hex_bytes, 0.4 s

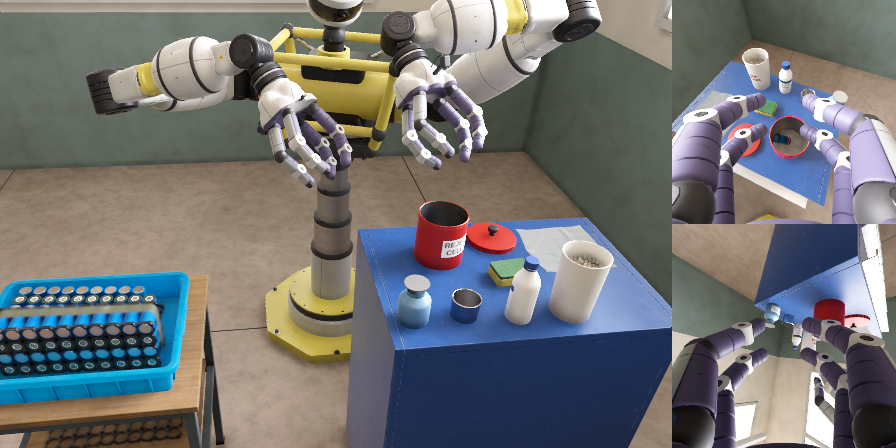R -6 630 1210, 56 64 -53, 56 18 81, 60, tips 30 -43 235, 29 42 235, -29 43 235, -29 -42 235. L 299 580 1220, 40 61 -69, -86 0 -50, 59, tips 29 42 235, 29 -43 235, -29 -43 235, -29 43 234. Camera 1008, 2 55 84, 100 -3 0

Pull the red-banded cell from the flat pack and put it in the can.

800800800800800800B3D8008008008008008008008008008008008008167ED7D77F07ED817B3D800800800800800800800800800800800800
